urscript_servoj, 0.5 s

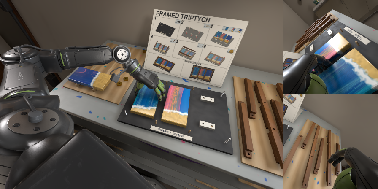R joints 98 68 -74 123 -104 87 -126, 441 -261 211, -1 0 -100, 100 1 -1, 66, tips 15 6 124, 24 87 125, 6 87 126, -10 40 66, -21 39 60. L joints 61 75 -71 111 113 -51 -51, 407 246 31, 5 -12 -99, -30 94 -12, 96, tips 17 18 120, 21 -95 126, 4 -94 126, -12 -94 121, -28 -90 109. Torso joints 380. Base. Head 37 50. Camera 83 47 495, 51 39 -77, 60 -80 0
servoj([1.7056, 1.1799, -1.2830, 2.1531, -1.8214, 1.5158, -2.1946]) # right
rq_move(80) # right
set_thumb([0.015, 0.006, 0.124]) # right
set_index([0.024, 0.087, 0.125]) # right
set_middle([0.006, 0.087, 0.126]) # right
set_ring([-0.010, 0.040, 0.066]) # right
set_little([-0.021, 0.039, 0.060]) # right
servoj([1.0581, 1.3155, -1.2312, 1.9338, 1.9643, -0.8917, -0.8883]) # left
rq_move(0) # left
set_thumb([0.017, 0.018, 0.120]) # left
set_index([0.021, -0.095, 0.126]) # left
set_middle([0.004, -0.094, 0.126]) # left
set_ring([-0.012, -0.094, 0.121]) # left
set_little([-0.028, -0.090, 0.109]) # left
set_torso([0.380])
set_base([0.000, 0.000, 0.0000])
set_head([0.6485, 0.8716])

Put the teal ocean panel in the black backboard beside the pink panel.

set_index([0.023, 0.087, 0.125]) # right
set_middle([0.007, 0.087, 0.126]) # right
set_little([-0.021, 0.039, 0.059]) # right
set_thumb([0.016, 0.018, 0.120]) # left
set_index([0.021, -0.108, 0.123]) # left
set_middle([0.004, -0.109, 0.124]) # left
set_ring([-0.012, -0.110, 0.120]) # left
set_little([-0.028, -0.104, 0.102]) # left
set_head([0.6463, 0.8716])
